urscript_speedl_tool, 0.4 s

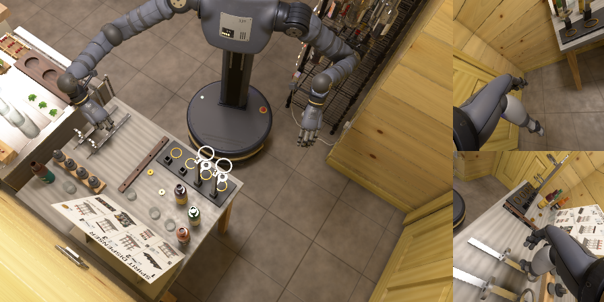R -436 1340 728, -3 100 -4, 82 0 -58, 30, tips 15 24 124, 24 69 125, 6 70 125, -10 40 66, -21 39 59. L 365 1318 700, 0 100 0, 21 0 98, 96, tips 15 12 123, 21 -106 124, 4 -106 125, -13 -107 122, -28 -104 102. Base. Camera 1463, 4 91 42, 100 -4 0

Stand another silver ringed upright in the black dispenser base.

speedl(in_tool([-0.005, -0.017, 0.013, -0.01, 0.09, -0.01]), a=5) # right
rq_move(176) # right
set_thumb([0.000, 0.000, 0.000]) # right
set_index([0.000, 0.000, 0.000]) # right
set_middle([0.000, 0.000, 0.000]) # right
set_ring([0.000, 0.000, 0.000]) # right
set_little([0.000, 0.000, 0.000]) # right
speedl(in_tool([0.000, 0.000, 0.000, 0.00, 0.00, 0.00]), a=5) # left
rq_move(0) # left
set_thumb([0.000, 0.000, 0.000]) # left
set_index([0.000, 0.000, 0.000]) # left
set_middle([0.000, 0.000, 0.000]) # left
set_ring([0.000, 0.000, 0.000]) # left
set_little([0.000, 0.000, 0.000]) # left
set_base([0.000, 0.000, 0.000])
